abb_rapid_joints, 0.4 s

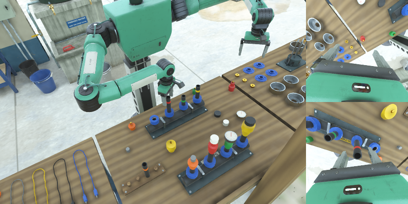R joints 81 29 -93 122 -102 88 -118, 428 -54 207, 1 0 -100, 52 -85 1, 68. L joints 122 77 -121 112 96 -88 -14, 491 455 320, 0 0 -100, -73 -69 0, 108. Torso joints 776. Base. Camera 1093 -414 983, -64 26 -72, 48 87 -11
T_ROB_R: MoveAbsJ [80.5,28.9,-93.4,122.0,-102.2,87.7,-118.0], vmax, fine, tool0;
T_ROB_R: g_MoveTo 68.3;
T_ROB_L: MoveAbsJ [121.6,77.3,-120.6,112.0,96.1,-87.6,-13.9], vmax, fine, tool0;
T_ROB_L: g_MoveTo 108.4;
Set_torso [775.7];
Set_base [0.0,0.0,0.0];

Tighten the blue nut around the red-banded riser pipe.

T_ROB_R: MoveAbsJ [79.2,23.7,-94.6,110.4,-89.9,94.0,-124.1], vmax, fine, tool0;
T_ROB_L: MoveAbsJ [121.6,77.3,-120.6,111.9,96.1,-87.6,-13.9], vmax, fine, tool0;
